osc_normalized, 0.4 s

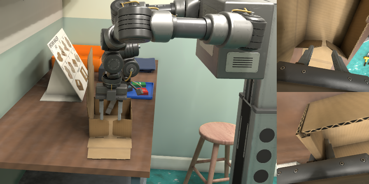R 499 -87 26, 39 -1 -92, 4 100 0, 14. L 495 134 86, 2 -2 -100, -100 2 -2, 53. Base. Camera 521 1539 653, -8 -94 -32, -100 8 4

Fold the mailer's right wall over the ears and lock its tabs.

[0.000, 0.000, 0.000, 0.001, 0.003, 0.000, 0.75, 0.016, 0.068, 0.184, -0.007, -0.009, -0.058, 0.01, 0.000, 0.000, 0.000]
